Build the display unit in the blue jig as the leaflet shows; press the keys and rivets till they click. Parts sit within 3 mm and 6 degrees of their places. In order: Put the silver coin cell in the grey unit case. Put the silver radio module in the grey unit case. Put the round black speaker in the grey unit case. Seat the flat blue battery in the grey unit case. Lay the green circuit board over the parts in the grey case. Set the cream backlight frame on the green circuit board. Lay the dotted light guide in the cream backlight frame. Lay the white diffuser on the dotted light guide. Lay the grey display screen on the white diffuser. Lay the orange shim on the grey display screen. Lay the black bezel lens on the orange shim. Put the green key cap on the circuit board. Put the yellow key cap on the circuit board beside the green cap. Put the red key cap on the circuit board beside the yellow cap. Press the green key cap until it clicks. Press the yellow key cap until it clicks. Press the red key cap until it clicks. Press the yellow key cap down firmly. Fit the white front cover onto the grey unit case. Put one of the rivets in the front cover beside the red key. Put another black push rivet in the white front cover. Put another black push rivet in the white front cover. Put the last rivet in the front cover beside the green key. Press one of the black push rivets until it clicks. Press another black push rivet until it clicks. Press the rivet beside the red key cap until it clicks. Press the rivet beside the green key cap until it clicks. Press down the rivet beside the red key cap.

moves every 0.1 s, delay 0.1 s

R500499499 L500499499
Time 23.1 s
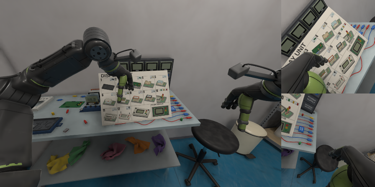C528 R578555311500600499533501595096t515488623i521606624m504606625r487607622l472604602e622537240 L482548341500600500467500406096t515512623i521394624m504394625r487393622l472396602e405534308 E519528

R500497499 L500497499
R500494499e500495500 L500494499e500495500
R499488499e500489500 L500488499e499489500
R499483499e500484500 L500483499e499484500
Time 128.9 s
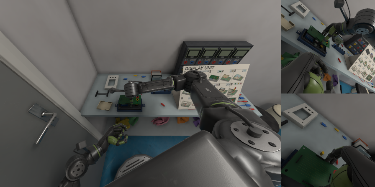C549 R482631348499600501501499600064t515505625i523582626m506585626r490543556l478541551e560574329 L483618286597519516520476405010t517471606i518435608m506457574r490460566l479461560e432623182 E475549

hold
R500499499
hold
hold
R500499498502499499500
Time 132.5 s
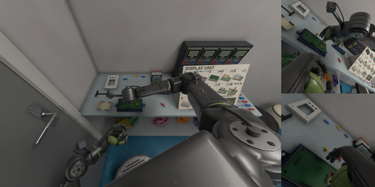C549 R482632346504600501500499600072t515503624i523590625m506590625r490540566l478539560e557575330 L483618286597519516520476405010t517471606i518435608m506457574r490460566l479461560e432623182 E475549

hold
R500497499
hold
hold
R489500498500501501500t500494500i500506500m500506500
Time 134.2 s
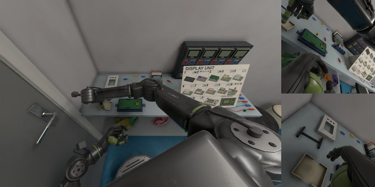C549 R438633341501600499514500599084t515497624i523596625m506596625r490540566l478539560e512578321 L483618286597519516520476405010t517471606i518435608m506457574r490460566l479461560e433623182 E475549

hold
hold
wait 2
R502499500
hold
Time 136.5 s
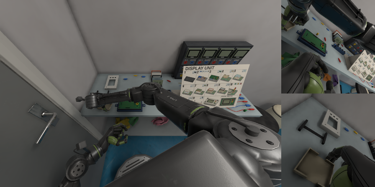C549 R439643342500600500515500599066t515506624i523587625m506587625r490540566l478539560e512582319 L483618286597519516520476405010t517471606i518435608m506457574r490460566l479461560e432623181 E475549

Rt500501500i501500500m500499500
Rt500506500i500498500m500498500r500500499
Rt500511500i500497500m500496499r500500497l501501498
Rt501513500i499495500m500495499
Rm500494499r500500497l501501497
R501498499t501512500i500493500m500493500r500500497
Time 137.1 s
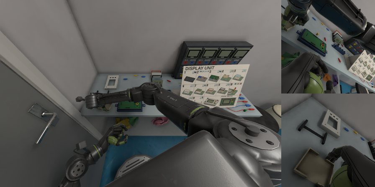C549 R439643342500600500515500599064t515508624i523587625m506587625r490540563l479540557e512582319 L483618286597519516520476405010t517471606i518435608m506457574r490460566l479461560e432623181 E475549

R501495499i500493500l500500498
R501492500r500500497l500500498
R501487500
R501483499m500494499r500500497l500501498
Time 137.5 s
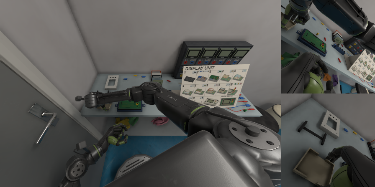C549 R439640342500600500515499599064t515507625i524586625m507586626r490540560l479540555e512581320 L483618286597519516520476405010t517471606i518435608m506457574r490460566l479461560e432623181 E475549

R501483499
R501485500r500501498l500501498
R501490500
hold
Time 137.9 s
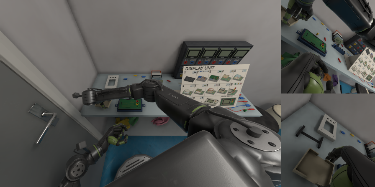C549 R439634342500600501515499599064t515507625i524586625m507586625r490541558l478541553e512579321 L483618286597519516520476405010t517471606i518435608m506457574r490460566l479461560e432623181 E475549

Rr499501499l500501498
hold
R502498499
R509492500r500501499
R520486501500499500500
R535488502500497501500e536495517
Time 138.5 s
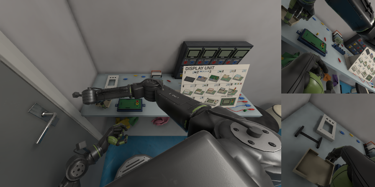C549 R440633342500600500515499599064t515507625i524586625m507586625r490542556l478542551e514578322 L483618286597519516520476405010t517471606i518435608m506457574r490460566l479461560e432623181 E475549

R548494502500495501500e551497518
R554498503499493501500e558498515
R555499503499493501500e560497510
R553500502499494500500e559496505
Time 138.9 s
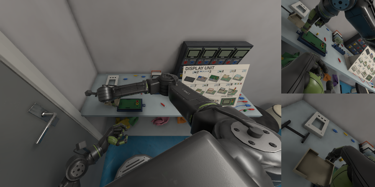C550 R462630343499600500506500600064t515507625i524586625m507586625r490542556l478542551e541577330 L483618286597519516520476405010t517471606i518435608m506457574r490460566l479461560e432623181 E475549

R549502502500494500500e554496500
R536508501500496500500e540499497
R522512500
R510509500
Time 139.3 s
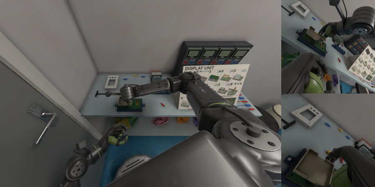C549 R479632344498600500499500600064t515507625i524586625m507586625r490542556l478542551e556576329 L483618286597519516520476405010t517471606i518435608m506457574r490460566l479461560e432623181 E475549

hold
hold
hold
hold
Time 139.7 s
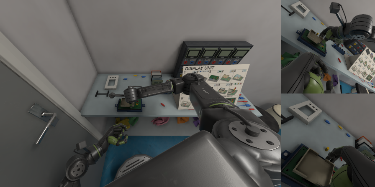C549 R481634345498600500499500600064t515507625i524586625m507586625r490542556l478542551e559577329 L483618286597519516520476405010t517471606i518435608m506457574r490460566l479461560e432623181 E475549

hold
hold
hold
R499498499
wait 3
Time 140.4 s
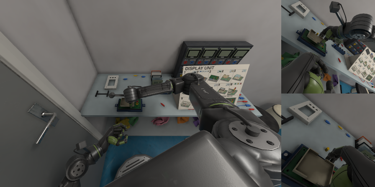C549 R481634345498600500499500600064t515507625i524586625m507586625r490542556l478542551e559577329 L483618286597519516520476405010t517471606i518435608m506457574r490460566l479461560e432623181 E475549

R500503500502500502500
R501506500503500504500
R501506499
R501504499501500501500
R501502499
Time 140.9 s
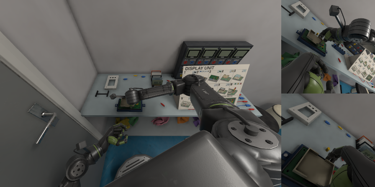C549 R481637345495600502499498600064t515507625i524586625m507586625r490542556l478542551e560578328 L483618286597519516520476405010t517471606i518435608m506457574r490460566l479461560e432623181 E475549

R501500498
R501499497
R502499498
R502499499499500499500
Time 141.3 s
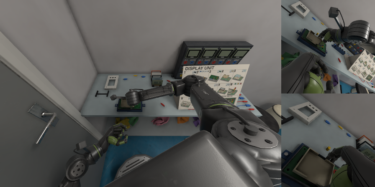C549 R482637344494600503499497600064t515507625i524586625m507586625r490542556l478542551e561579328 L483618286597519516520476405010t517471606i518435608m506457574r490460566l479461560e432623181 E475549

R500500499
R499500500498500498500
R499500500497500498500
R499500500
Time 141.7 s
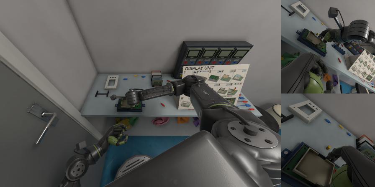C549 R482638344497600500499500600064t516507625i524586625m507586625r490542556l478542551e560578328 L483618286597519516520476405010t517471606i518435608m506457574r490460566l479461560e432623181 E475549

R499500500499500499500
hold
R500500500
hold
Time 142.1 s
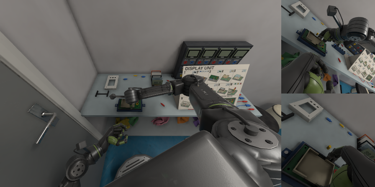C549 R481638345498600499499501600065t515506625i524586625m507586625r490542556l478542551e559578328 L483618286597519516520476405010t517471606i518435608m506457574r490460566l479461560e432623182 E475549

hold
Rt500510500i499496500m500496500
Rt500503500i500499500m500499500
Rt500499500i500501500m500501500
Rt500497500i500503500m500503500
Rt500496500i500505500m500504500
Rt500497500
Rt500499500m500504500
Ri500505500
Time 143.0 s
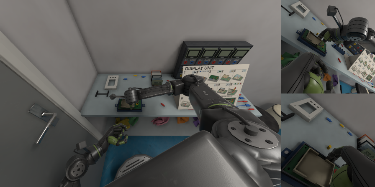C549 R481638344498600499499501600070t515502625i523587625m507588625r490542556l478542551e559579328 L483618286597519516520476405010t517471606i518435608m506457574r490460566l479461560e432623182 E475549

R500499501i500506500m500504500
R500493501m500504500
R500486501i501507499m500504500
R500480500i500502500m500501500r500499502l500499501
R501478499i500499500r500497503l501497503e501488504
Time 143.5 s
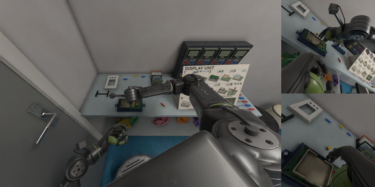C550 R481634345498600498499502600075t515502625i524593625m507593625r490542556l478542551e560577329 L483618286597519516520476405010t517471606i518435608m506457574r490460566l479461560e432623181 E475549

R500485499m500499500r500498506l500499504
Rr500499504l500499503
Rr500500503l501499506
Rr500500502
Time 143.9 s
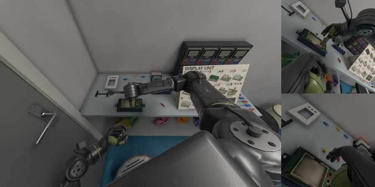C549 R482629345498600499499501600074t515503625i524592625m507592625r490540561l478540554e560574330 L483618286597519516520476405010t517471606i518435608m506457574r490460566l479461560e432623182 E475549

R501497500t500505500i500494500m500494500r500500505
R504489503t500511500i500488500m500488500r500500504
R508481509t500511500i500488500m500488500
R518482521501500500500t500510500i500488500m500488500
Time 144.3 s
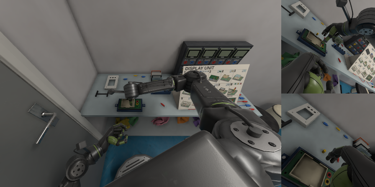C549 R483626346498600498499502600060t515509625i524584625m507584625r490540566l479539559e562572330 L483618286597519516520476405010t517471606i518435608m506457574r490460566l479461560e432623181 E475549

R527487532t500510500i500488500m500488500
R533492538501500500500t500509500i500488500m500488500e531486494
R534495539502499500500t500510500i500488500m500488500
R534496540t500510500i500495500m500493500
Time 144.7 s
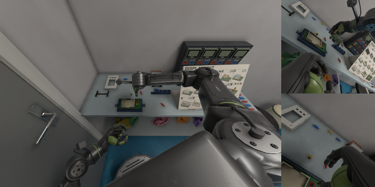C550 R495622361498600500499500600034t515521625i524569626m507569625r490540566l479539559e575567327 L483618286597519516520476405010t517471606i518435608m506457574r490460566l479461560e432623181 E475549

R534497539502500499500t500510500i500494500m500495500
R534497539t500502499i500497499
R533497539502500500500t500505498i500494499m500495499r500501498l500501499
R534496540502500500500t500501500i500499500m500499500r500501500l500501500e514492494
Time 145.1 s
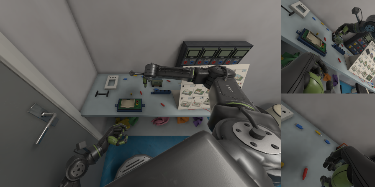C550 R508621376499600501499499600018t516530625i524563625m507563625r490540566l479539559e581565324 L483618286597519516520476405010t517471606i518435608m506457574r490460566l479461560e432623181 E475549

R533496539502500499500t500506499i500498500m500498499r500500499l500500499e508493497
R532496538t500509498i499497499m499498499r500500497l500500498e505495498
R530497535502500500500t499500500i500499500m499500500r500500501l500500501
R524497528t500501500i500499500m500498500r500500501l500500501
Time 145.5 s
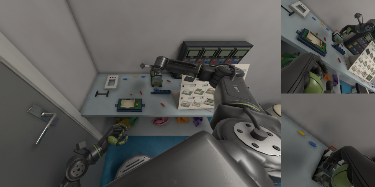C550 R522620395500600503498497600010t516535623i523560625m506560624r490540565l479539558e585562323 L483618286597519516520476405010t517471606i518435608m506457574r490460566l479461560e432623181 E475549

R517497519502500499500t500497502i500502501m500501501
R508497509t500498501i500502501m500501501r500500501
R502498502m500502501
hold
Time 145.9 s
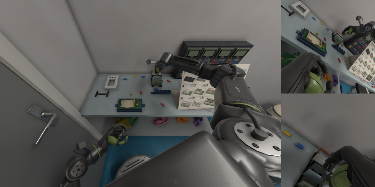C550 R530620404500600505498495600012t515533624i523560626m506560625r490540566l479539559e585562323 L483618286597519516520476405010t517471606i518435608m506457574r490460566l479461560e431623181 E475549

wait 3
R499499498
hold
R499498498
hold
hold
